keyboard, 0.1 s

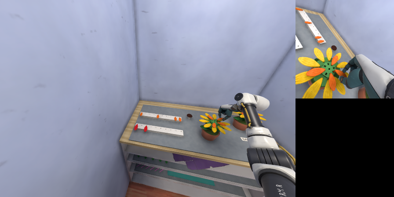R 528 487 523, 0 100 0, -21 0 98, 4, tips 15 34 124, 16 61 125, 7 44 67, -10 42 59, -22 40 53. Base. Head -10 31. Camera 678, 0 53 85, 100 0 0

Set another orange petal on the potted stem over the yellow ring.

> f2 x4
